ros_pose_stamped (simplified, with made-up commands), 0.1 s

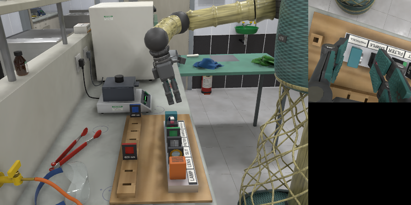R 669 98 171, -27 3 -96, 10 100 0, 51. Camera 834 1053 580, -8 -91 -41, -99 10 -3
pose: {position: {x: 0.6689, y: 0.0978, z: 0.1710}, orientation: {x: -0.049, y: -0.989, z: -0.009, w: 0.137}}
gripper: {position: 0.0514}

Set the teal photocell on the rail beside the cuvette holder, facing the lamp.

pose: {position: {x: 0.6458, y: 0.1002, z: 0.2038}, orientation: {x: -0.049, y: -0.989, z: -0.008, w: 0.139}}
